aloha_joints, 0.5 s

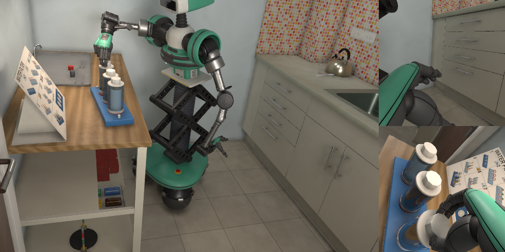R joints 104 31 -77 97 80 -70 25, 543 13 1037, 1 -1 -100, 73 68 1, 36, tips 15 20 124, 23 71 125, 6 70 126, -10 43 56, -22 42 51. L joints -8 32 -40 54 58 -101 -127, -112 350 508, -77 32 -55, 60 63 -48, 96, tips 15 12 123, 21 -106 124, 4 -106 125, -13 -107 122, -28 -104 102. Torso joints 206. Base. Camera 1288 1376 1532, -63 -62 -47, -74 66 12
[-0.132, 0.564, -0.695, 0.936, 1.017, -1.768, -2.214, 1.00, 0.015, 0.012, 0.123, 0.021, -0.106, 0.124, 0.004, -0.106, 0.125, -0.013, -0.107, 0.122, -0.028, -0.104, 0.102, 1.822, 0.546, -1.352, 1.694, 1.394, -1.229, 0.430, 0.37, 0.015, 0.020, 0.124, 0.023, 0.071, 0.125, 0.006, 0.070, 0.126, -0.010, 0.043, 0.056, -0.022, 0.042, 0.051, 0.206, 0.000, 0.000, 0.000]

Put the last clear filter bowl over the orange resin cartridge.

[-0.133, 0.565, -0.695, 0.938, 1.017, -1.768, -2.213, 1.00, 0.015, 0.012, 0.123, 0.021, -0.106, 0.124, 0.004, -0.106, 0.125, -0.013, -0.107, 0.122, -0.028, -0.104, 0.102, 1.936, 0.358, -1.471, 1.691, 1.117, -1.650, 1.435, 0.22, 0.016, 0.039, 0.120, 0.022, 0.061, 0.123, 0.006, 0.060, 0.122, -0.010, 0.043, 0.055, -0.021, 0.041, 0.052, 0.206, 0.000, 0.000, 0.000]
